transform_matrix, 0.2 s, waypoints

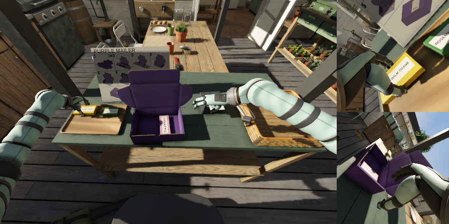R 479 -149 171, 29 21 -93, 14 95 26, 64, tips 13 1 104, 18 77 105, 4 78 105. L 589 464 35, 1 0 -100, -100 -1 -1, 53, tips 13 -6 104, 17 -72 106, 3 -72 105. Base. Head 0 45. Camera 131 1 579, 63 0 -78, 0 -100 0
right matrix: -0.945 0.143 0.292 0.479 0.210 0.954 0.212 -0.149 -0.249 0.262 -0.933 0.171; gripper: 0.064; thumb: 0.013 0.001 0.104; index: 0.018 0.077 0.105; middle: 0.004 0.078 0.105
left matrix: 0.011 -1.000 0.006 0.589 -1.000 -0.011 0.003 0.464 -0.003 -0.007 -1.000 0.035; gripper: 0.053; thumb: 0.013 -0.006 0.104; index: 0.017 -0.072 0.106; middle: 0.003 -0.072 0.105
base: 0.000 0.000 0.000
head: -0.001 0.780

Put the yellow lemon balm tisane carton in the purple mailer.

right matrix: -0.946 0.137 0.294 0.478 0.204 0.957 0.209 -0.149 -0.253 0.257 -0.933 0.171; index: 0.018 0.078 0.106; middle: 0.004 0.077 0.105
left matrix: -0.254 -0.967 0.003 0.510 -0.967 0.254 0.000 0.396 -0.001 -0.003 -1.000 0.078; gripper: 0.039; thumb: 0.014 -0.016 0.105; index: 0.018 -0.067 0.106; middle: 0.003 -0.066 0.105
head: 0.001 0.779
